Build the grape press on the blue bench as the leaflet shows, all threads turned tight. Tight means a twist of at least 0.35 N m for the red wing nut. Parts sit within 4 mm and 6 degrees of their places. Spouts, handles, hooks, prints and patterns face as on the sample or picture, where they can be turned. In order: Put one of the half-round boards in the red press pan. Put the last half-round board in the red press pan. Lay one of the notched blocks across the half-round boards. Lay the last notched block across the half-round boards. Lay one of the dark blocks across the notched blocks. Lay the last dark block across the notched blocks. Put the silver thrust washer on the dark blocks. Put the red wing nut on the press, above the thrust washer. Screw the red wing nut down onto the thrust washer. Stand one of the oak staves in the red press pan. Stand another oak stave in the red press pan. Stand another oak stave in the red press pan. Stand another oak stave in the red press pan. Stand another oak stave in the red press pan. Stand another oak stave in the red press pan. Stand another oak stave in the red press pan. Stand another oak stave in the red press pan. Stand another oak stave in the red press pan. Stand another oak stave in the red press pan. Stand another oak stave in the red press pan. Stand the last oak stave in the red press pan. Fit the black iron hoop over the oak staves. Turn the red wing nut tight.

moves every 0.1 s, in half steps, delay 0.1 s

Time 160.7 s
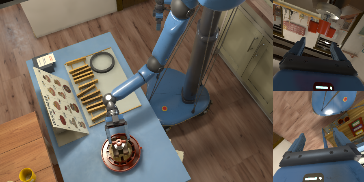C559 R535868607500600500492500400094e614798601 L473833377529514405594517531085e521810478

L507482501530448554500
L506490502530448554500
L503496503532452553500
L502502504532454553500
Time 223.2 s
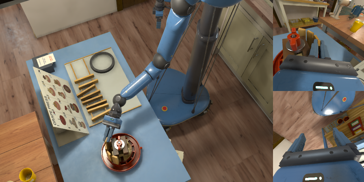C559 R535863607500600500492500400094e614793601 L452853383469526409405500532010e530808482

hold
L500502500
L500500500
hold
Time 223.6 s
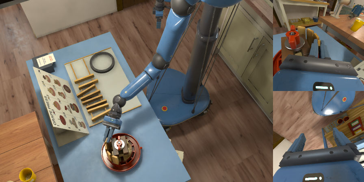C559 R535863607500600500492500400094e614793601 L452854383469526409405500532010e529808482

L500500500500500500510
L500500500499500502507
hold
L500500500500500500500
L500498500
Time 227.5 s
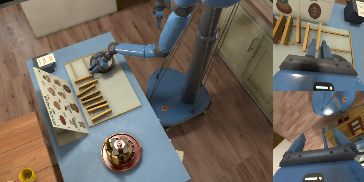C559 R535863607500600500492500400094e614793601 L419873510430564469460500592021e532810504

L500516500505500504500
L500530500506500505500
L502538501505500504500
L500536500
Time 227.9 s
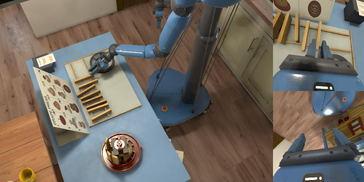C559 R535863607500600500492500400094e614793601 L419876510428564471460496592021e532810504

L500530500502500501479
L500520500
L501512498
L500506500
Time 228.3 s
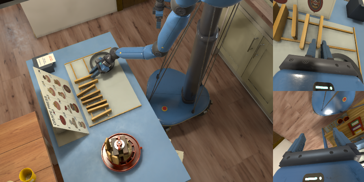C559 R535863607500600500492500400094e614793601 L419883510428563472460495591021e529809505

hold
hold
hold
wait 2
L500492500
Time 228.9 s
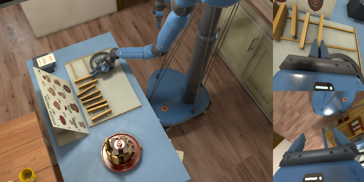C559 R535863607500600500492500400094e614793601 L419884510428563472460495591010e529809505

L501482498
L502464491503496503500
L507444480512488505500
L513436453529470509500
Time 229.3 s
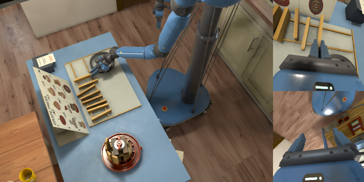C559 R535863607500600500492500400094e614793601 L420878509428563472458492590010e531810504

L519436427545454515500
L525444411551446517500
L526454404551444520500
L527462403551444520500
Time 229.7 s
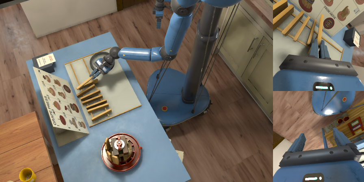C559 R535863607500600500492500400094e614793601 L424865493431566469434460563010e541811499

L527466400550444518500
L527470400549444520500
L528472398547442521500
L529474397546442520500
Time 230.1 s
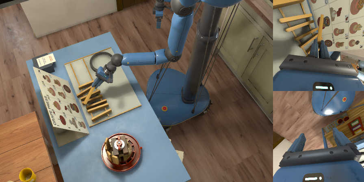C559 R535863607500600500492500400094e614793601 L430858471435568467426434510010e547812498

L529474397546442520500
L531476395546442520500
L531476395544442522500
L529478397543440523500
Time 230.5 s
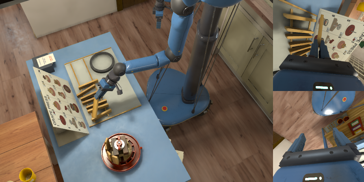C559 R535863607500600500492500400094e614793601 L437853448439571464444430456010e548812497

L528480398543440523500
L530482399543440523500
L531482401543438523500
L531484404542436525500
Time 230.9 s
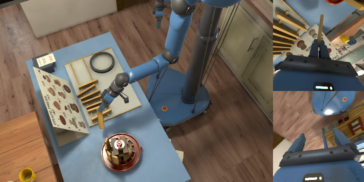C559 R535863607500600500492500400094e614793601 L443848426443573462486446417010e543811493

L530484408542436525500
L531486416541436526500
L528490427536440525500
L525494442532448521500
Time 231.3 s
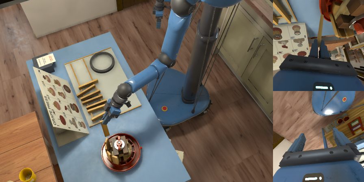C559 R535863607500600500492500400094e614793601 L450845406448575459537476410010e538810486

L522494458527456518500
L518498473520466514500
L514500486511478509500
L509500495505488504500
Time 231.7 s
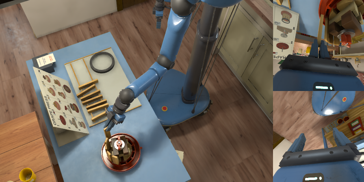C559 R535863607500600500492500400094e614793601 L454845398451576458564498423010e536809482

L506500500502496501500
hold
L502500501
hold
hold
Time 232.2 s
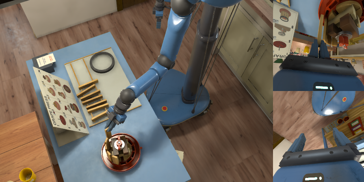C559 R535863607500600500492500400094e614793601 L455845397452576457566500425010e536809482

L503504497
L506508492
L513512488
L517516483
L514522486
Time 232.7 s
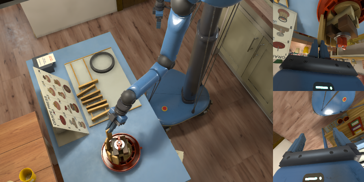C559 R535863607500600500492500400094e614793601 L457847396452576457566500425010e536809482

L508526491
L503530497
L500528500
L499522502
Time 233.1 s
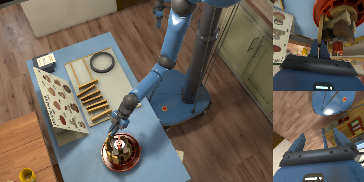C559 R535863607500600500492500400094e614793601 L459852394452577457566500425010e537809481

L499514502
L500506500
hold
hold
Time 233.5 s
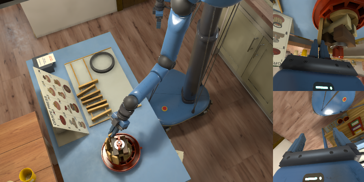C559 R535863607500600500492500400094e614793601 L459856394452577457566500425010e537809481

L500500500500500500510
L500500500500500500507
hold
hold
hold
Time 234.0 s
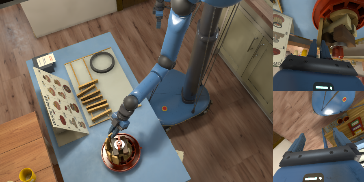C559 R535863607500600500492500400094e614793601 L459856394452577457566500425017e537809481

L500500500
hold
L500490500
L500476500
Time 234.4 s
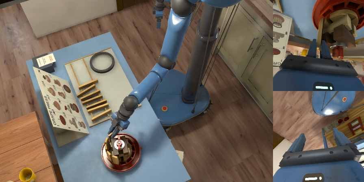C559 R535863607500600500492500400094e614793601 L459856394452577457566500425017e537809481

L500450500
L500420503500500500504
L499392510498502499500
L496382523495508496500
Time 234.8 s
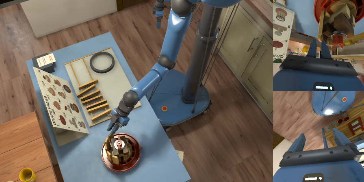C559 R535863607500600500492500400094e614793601 L459842394452576457566500425017e537809481

L486396551483528489500
L477424577471546481500
L471464596465556476500
L468496604459560474500
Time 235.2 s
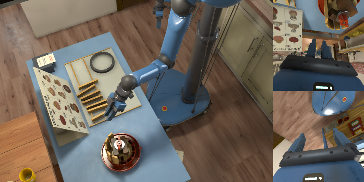C559 R535863607500600500492500400094e614793601 L455822407449575457545481413021e536810483

L465518607457562474500
L467530605458562475500
L468538604458560475500
L468542601458556475500
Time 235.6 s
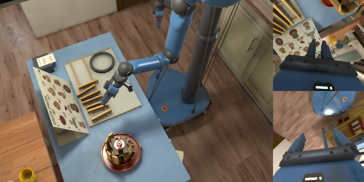C559 R535863607500600500492500400094e614793601 L448827430444572459497448414021e544812493

L468548601457556477500
L466552599457556477500
L467554598457556477500
L467554598456556478500
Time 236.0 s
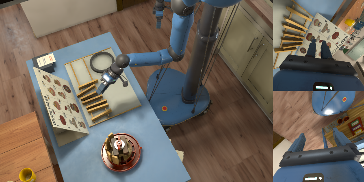C559 R535863607500600500492500400094e614793601 L441837452440569459455429446021e551812498

L469556596454554477500
L468556594452554476500
L470558592451554477500
L472560589450554479500
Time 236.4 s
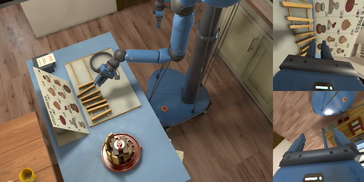C559 R535863607500600500492500400094e614793601 L434850473436566461429429498021e552812498

L473558585448556478500
L474556580445556475500
L478554570444554476500
L481550560447552479500
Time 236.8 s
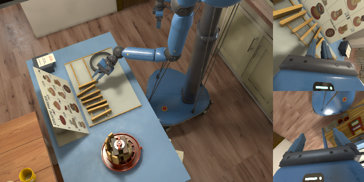C559 R535863607500600500492500400094e614793601 L428863492431562462430454554021e547812498

L487542547451546480500
L493534530454540483500
L501526514462534486500
L504518501474524491500
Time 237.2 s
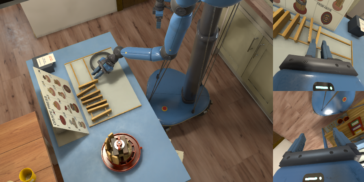C559 R535863607500600500492500400094e614793601 L426872501427558464449489585021e541811500

L505510497487512494500
L504504495
L501500496500502500500
hold
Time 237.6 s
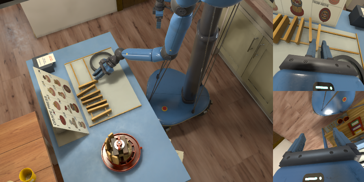C559 R535863607500600500492500400094e614793601 L427874500426557465457499590021e542811500

hold
hold
L500508500502500501500
L500516500503500503500
L498528499505500504500
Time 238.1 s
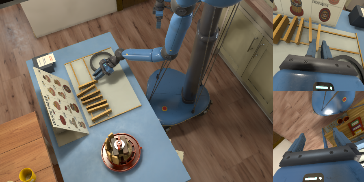C559 R535863607500600500492500400094e614793601 L427874500425557466457498590021e542811500

L498538499
L500536500502500501500
L502528501502502501479
L502520501
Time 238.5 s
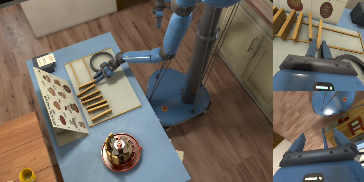C559 R535863607500600500492500400094e614793601 L426881500424556467457496590021e539811501

L500512500500500500500
hold
L500502500
hold
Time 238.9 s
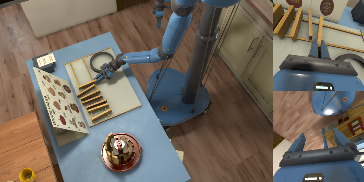C559 R535863607500600500492500400094e614793601 L426884500424556467458495590011e538811501

hold
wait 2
L500494500
L501486498
L504462493504496501500
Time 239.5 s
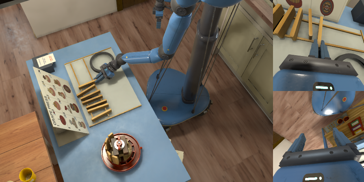C559 R535863607500600500492500400094e614793601 L426884500424556467458495590010e538811501

L507442482513490503500
L515432458532478509500
L522432430551466514500
L528440414560458516500
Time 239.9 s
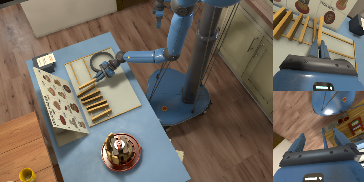C559 R535863607500600500492500400094e614793601 L429871493426559469448478582010e546812499

L532450409560456516500
L532460406558454515500
L531464404559452513500
L533466402559452513500
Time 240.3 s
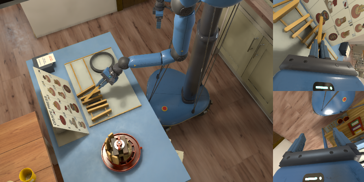C559 R535863607500600500492500400094e614793601 L436861473429564473431441542010e556812498

L535468402558452512500
L535472402556452511500
L534472401555450509500
L537474400555448507500
